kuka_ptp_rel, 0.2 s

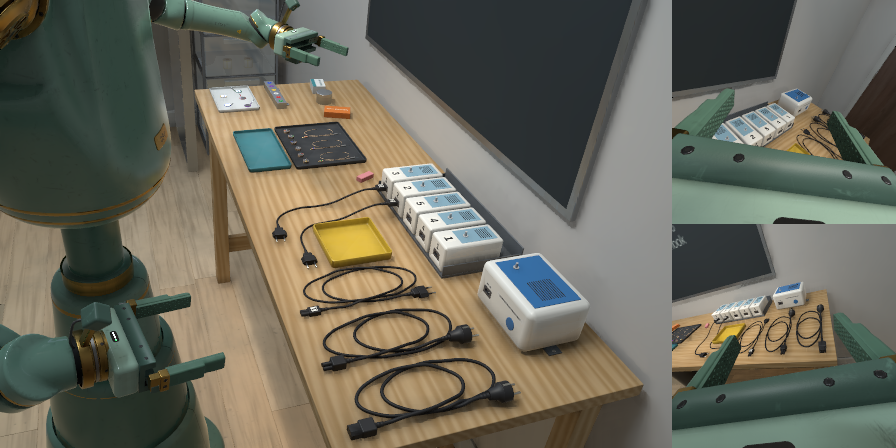R joints -41 14 22 105 -73 61 -124, 262 -308 269, 83 55 -11, 54 -84 -6, 110. L joints -20 50 21 73 -50 68 -120, 392 523 365, 85 -52 -7, -52 -85 6, 110. Torso joints 578. Base. Camera 428 -915 859, 1 83 -56, 100 4 6

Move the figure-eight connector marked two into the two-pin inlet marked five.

L: PTP_REL {A1 -0.06, A2 -0.01, A3 0.04, A4 0.07, A5 0.01, A6 -0.03, A7 0.01}
SET_base({forward 33.9, left 10.6, turn_left 0.07})
